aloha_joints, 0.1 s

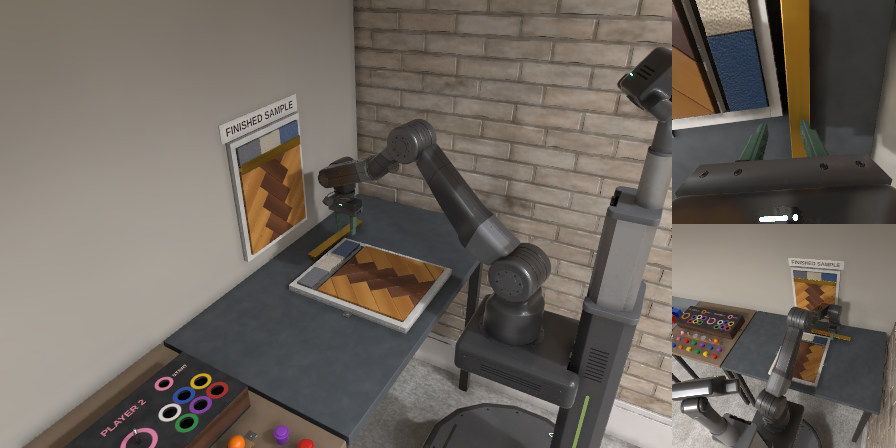R joints 11 58 55 0 67 -97, 688 -183 48, 0 0 -100, 100 -6 0, 46. Torso joints 407. Base. Camera -152 1126 946, 49 -72 -49, -84 -54 -5
[0.184, 1.008, 0.962, 0.002, 1.169, -1.692, 0.41, 0.407, 0.000, 0.000, 0.000]

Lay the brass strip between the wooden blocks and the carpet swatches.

[0.181, 1.036, 0.894, 0.002, 1.211, -1.689, 0.41, 0.407, 0.000, 0.000, 0.000]
